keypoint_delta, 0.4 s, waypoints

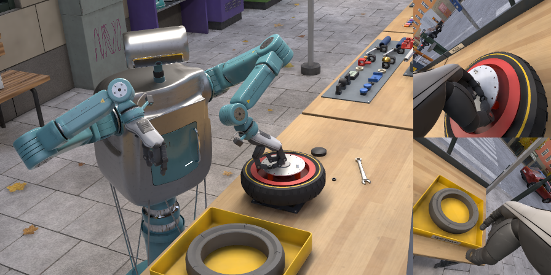R -197 748 1375, 0 100 0, 62 0 -79, 32, tips 16 15 124, 15 79 126, 6 44 74. L 132 903 1588, 0 100 0, -99 0 -10, 5, tips 18 -31 106, 18 -58 107, 6 -43 74. Base. Camera 1020, -3 44 90, 100 8 0

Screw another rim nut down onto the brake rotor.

R500500501503500495498500502t500500500m500500499 L503500499510500517487500482t500494498i501504498m500500495 B500500500
